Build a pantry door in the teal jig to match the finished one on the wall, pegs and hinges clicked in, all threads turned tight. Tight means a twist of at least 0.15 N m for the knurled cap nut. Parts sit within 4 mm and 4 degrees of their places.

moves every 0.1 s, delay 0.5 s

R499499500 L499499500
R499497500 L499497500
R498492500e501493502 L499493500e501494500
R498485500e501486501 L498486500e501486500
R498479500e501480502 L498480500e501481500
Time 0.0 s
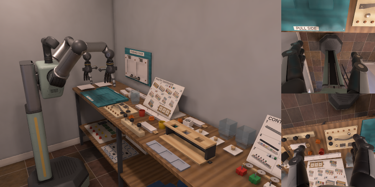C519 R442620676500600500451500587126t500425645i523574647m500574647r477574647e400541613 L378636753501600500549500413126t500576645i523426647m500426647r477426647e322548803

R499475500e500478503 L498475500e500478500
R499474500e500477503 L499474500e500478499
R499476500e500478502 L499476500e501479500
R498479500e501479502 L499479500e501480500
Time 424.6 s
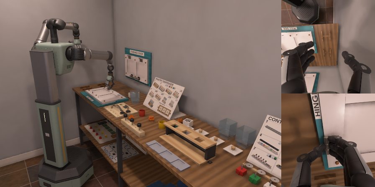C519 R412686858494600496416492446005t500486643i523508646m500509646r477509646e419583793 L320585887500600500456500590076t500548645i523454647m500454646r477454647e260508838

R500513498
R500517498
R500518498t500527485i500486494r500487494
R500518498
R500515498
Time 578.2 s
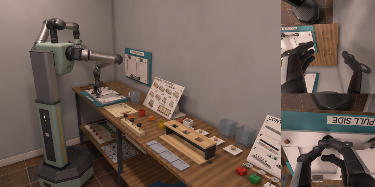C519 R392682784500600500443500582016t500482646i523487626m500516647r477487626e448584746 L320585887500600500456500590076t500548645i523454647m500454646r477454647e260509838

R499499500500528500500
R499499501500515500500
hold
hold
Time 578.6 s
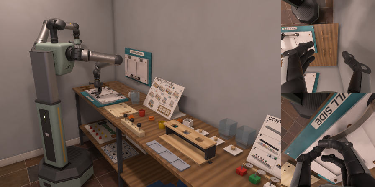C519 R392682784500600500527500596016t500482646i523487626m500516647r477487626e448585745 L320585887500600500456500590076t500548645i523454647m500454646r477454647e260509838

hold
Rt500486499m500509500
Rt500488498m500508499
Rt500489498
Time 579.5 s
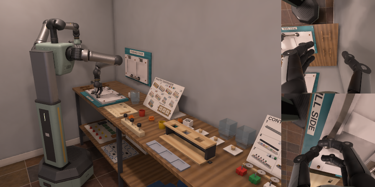C519 R392682784500600500552500586031t500474645i523487626m500522646r477487626e448586745 L320585887500600500456500590076t500548645i523454647m500454646r477454647e261509838

Rt500502500
hold
hold
R499495499500492500500e500494503
R499491499500482500500e501486506
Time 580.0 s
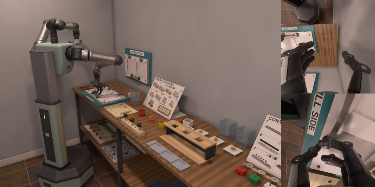C519 R392682784500600500552500586035t500472645i523487626m500525647r477487626e448586745 L320585887500600500456500590076t500548645i523454647m500454646r477454647e260509838

R499493499500467500500e501486506
R499497499500454500500e500491505
R499499500501449500500
R499500499501447499500
R499499499500446499500
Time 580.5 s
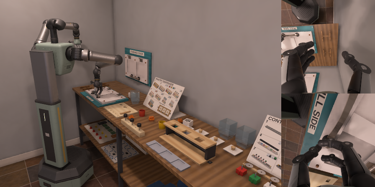C519 R392681784500600500544500590034t500473645i523487626m500525647r477487626e448585745 L320585887500600500456500590076t500548645i523454647m500454646r477454647e260509838

R499499499500446500500e499495504
R499499500500447500500
R499499500500446500500
R499500499500447500500
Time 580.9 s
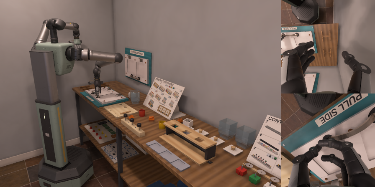C519 R392680784500600501478499598034t500473645i523487626m500525647r477487626e448581747 L320585887500600500456500590076t500548645i523454647m500454646r477454647e260509838

R500500499501447500500
R500499499501446500500e499496502
R499499499501447499500
R499499500501447499500
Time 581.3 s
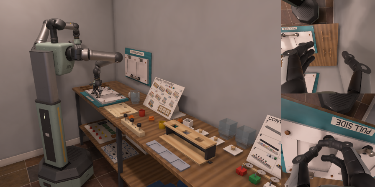C519 R391680784500600500414500552034t500473645i523487626m500525647r477487626e448580748 L320585887500600500456500590076t500548645i523454647m500454646r477454647e260509838

R499499499500447500500
R499499499500446500500e499496503
R499499499500446499500
R499499500500447499500
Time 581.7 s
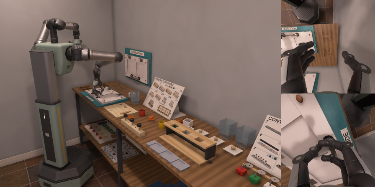C519 R392680784500600501406500465034t500473645i523487626m500525647r477487626e448579748 L320585887500600500456500590076t500548645i523454647m500454646r477454647e260509838

R499500500500446500500
R499500500501446500500e500495502
R499499499501446500500
R499499499500446500500
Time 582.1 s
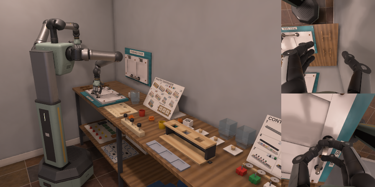C519 R392680784500600500460500408034t500473645i523487626m500525647r477487626e448578749 L320585887500600500456500590076t500548645i523454647m500454646r477454647e260509838

R499499499500446500500
R499499499501447500500
R499499499501447500500
R499500499500447499500
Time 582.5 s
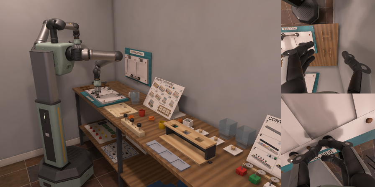C519 R392680784500600500528500404034t500473645i523487626m500525647r477487626e448577749 L320585887500600500456500590076t500548645i523454647m500454646r477454647e260509838

R499500499500446499500
R499499499500446500500
R499499499500449500500e501495502
R499503499501462500500
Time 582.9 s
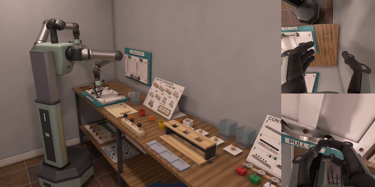C519 R392680784500600501593500463034t500473645i523487626m500525647r477487626e448576749 L320585887500600500456500590076t500548645i523454647m500454646r477454647e260509838

R499506500501475500500
R499505499500488500500
hold
hold
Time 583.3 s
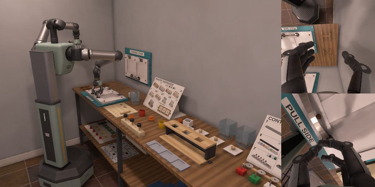C519 R392680784500600500595500532034t500473645i523487626m500525647r477487626e448576750 L320585887500600500456500590076t500548645i523454647m500454646r477454647e260509838

hold
Rt500510500m500491500
hold
Rt500509500m500491499
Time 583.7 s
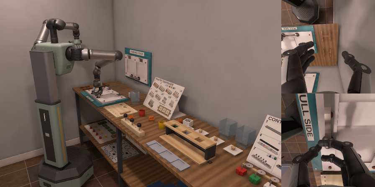C519 R391682784500600500580500560034t500473645i523487626m500525647r477487626e448576750 L320585887500600500456500590076t500548645i523454647m500454646r477454647e260509838

hold
Rt500504500m500496499
Rt500506499m500494499
Rt500508499m500492499
Rt500510498m500490498
Rt500511497m500489498
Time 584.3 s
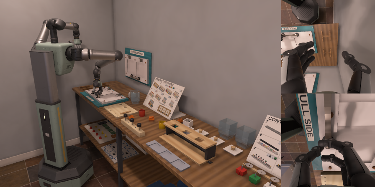C519 R391682784500600500580500560018t500482645i523487626m500517647r477487626e448576750 L320585887500600500456500590076t500548645i523454647m500454646r477454647e260509838

Rm500488496
R500500500t500511495m500486495
hold
R500500500500501500500
R500500500500509500500
R500500500500521500500
R500500500500535500500
R500500500500546500500
R500499500500553500500e499500501
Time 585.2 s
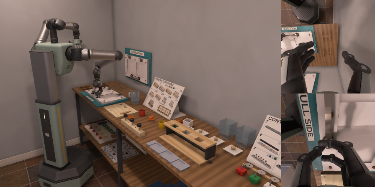C519 R391682784500600500580500560016t500483646i523487626m500516648r477487626e448576750 L320585887500600500456500590076t500548645i523454647m500454646r477454647e260509838

R500500500499554500500
R500500500499553500500
R500499499500554500500
R500499499500554500500
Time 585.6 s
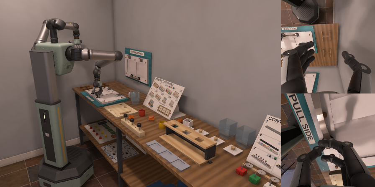C519 R391682784500600500597500525016t500483645i523487626m500516648r477487626e448578749 L320585887500600500456500590076t500548645i523454647m500454646r477454647e260509838

R500500499500553500500
R500500499499554500500e500501501
R501499499499554500500
R501499499499554500500
